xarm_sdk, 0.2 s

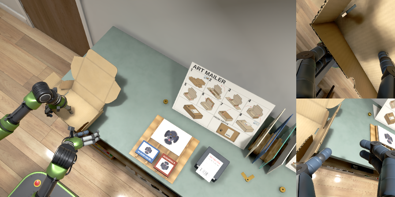R 516 -183 923, 82 -11 -57, 21 -85 47, 54, tips 0 -36 145, 12 35 146, -12 35 146. L 512 70 841, -23 22 -95, 70 -65 -32, 84, tips 0 75 145, 12 -25 149, -12 -28 147. Base. Camera 306 -663 2207, 36 26 -90, 58 -82 0
right.set_servo_cartesian([516.0, -183.0, 923.3, 140.3, -42.3, 43.4])
right.set_gripper_position(366)
right.move_thumb(0.0, -36.2, 145.2)
right.move_index(11.5, 35.2, 146.1)
right.move_middle(-11.5, 35.2, 146.4)
left.set_servo_cartesian([512.5, 70.1, 840.7, -161.5, -0.5, 47.0])
left.set_gripper_position(570)
left.move_thumb(0.0, 74.8, 145.2)
left.move_index(11.5, -25.4, 149.1)
left.move_middle(-11.5, -28.2, 146.9)
base.move(0.0, 0.0, 0.0)

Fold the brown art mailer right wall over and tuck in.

right.set_servo_cartesian([517.0, -182.9, 922.7, 140.4, -42.3, 43.2])
right.set_gripper_position(379)
right.move_thumb(0.0, -37.7, 145.2)
right.move_index(11.5, 35.5, 146.2)
right.move_middle(-11.5, 34.9, 146.4)
left.set_servo_cartesian([514.6, 72.1, 838.5, -153.2, 0.3, 44.5])
left.set_gripper_position(470)
left.move_thumb(0.0, 72.6, 147.2)
left.move_index(11.5, -20.8, 147.9)
left.move_middle(-11.5, -27.9, 146.8)
